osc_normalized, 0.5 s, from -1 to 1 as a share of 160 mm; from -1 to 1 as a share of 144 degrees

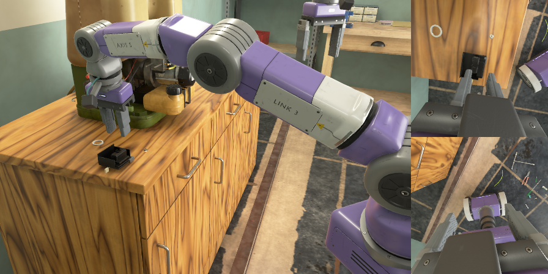R 459 3 1114, 0 0 -100, 0 -100 0, 94. L 541 514 955, 17 -12 -98, -71 -71 -4, 30. Camera -249 623 1315, 82 -36 -44, -39 -92 1

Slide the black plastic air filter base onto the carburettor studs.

[0.000, 0.000, 0.000, 0.000, 0.000, 0.000, -1.00, 0.037, 0.019, -0.038, 0.000, -0.003, -0.010, 0.36]
